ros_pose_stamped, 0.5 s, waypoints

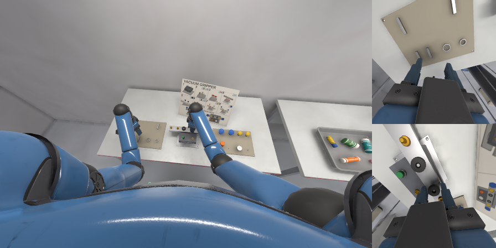R 526 -1 118, -1 0 -100, 96 -29 0, 36. L 457 383 143, 0 0 -100, -50 -87 0, 59. Base. Head 6 59. Camera 98 7 894, 51 5 -86, 10 -99 0
right_pose: {position: {x: 0.5259, y: -0.0013, z: 0.1180}, orientation: {x: -0.803, y: -0.596, z: 0.002, w: 0.001}}
right_gripper: {position: 0.0357}
left_pose: {position: {x: 0.4575, y: 0.3833, z: 0.1426}, orientation: {x: -0.966, y: 0.258, z: 0.000, w: 0.001}}
left_gripper: {position: 0.0589}
base: {forward: 0.0000, left: 0.0000, turn_left: 0.000}
head: {pan: 0.103, tilt: 1.033}

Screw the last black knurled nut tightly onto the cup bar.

right_pose: {position: {x: 0.5259, y: -0.0013, z: 0.1180}, orientation: {x: -0.369, y: -0.930, z: -0.001, w: -0.001}}
left_pose: {position: {x: 0.4578, y: 0.3827, z: 0.1426}, orientation: {x: -0.965, y: 0.262, z: -0.001, w: -0.001}}
base: {forward: -0.0002, left: 0.0002, turn_left: 0.000}
